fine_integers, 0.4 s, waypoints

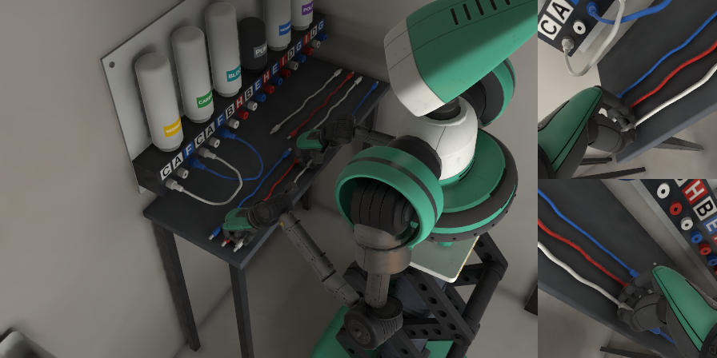R 399 -139 17, 2 -11 -99, 100 -1 2, 6, tips 15 36 124, 24 56 126, 7 58 126, -9 40 63, -21 39 57. L 402 189 16, 2 10 -100, -100 1 -2, 6, tips 15 -36 124, 24 -57 125, 6 -59 124, -10 -40 61, -20 -39 55. Base. Camera -209 905 1241, 40 -55 -73, -83 -56 -3
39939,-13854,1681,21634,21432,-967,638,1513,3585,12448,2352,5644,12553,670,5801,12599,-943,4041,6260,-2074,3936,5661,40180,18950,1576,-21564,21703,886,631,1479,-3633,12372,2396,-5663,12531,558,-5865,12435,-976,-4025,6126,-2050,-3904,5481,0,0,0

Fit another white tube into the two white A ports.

39958,-13839,6184,21636,21432,-957,0,1714,5785,11648,2186,4612,12154,540,4586,12004,-959,4039,5858,-2112,4045,5339,40246,19047,6121,-21562,21703,879,0,1681,-5562,11630,2184,-4651,12151,615,-5082,12052,-967,-4114,5674,-2057,-4006,5185,-3,-3,0
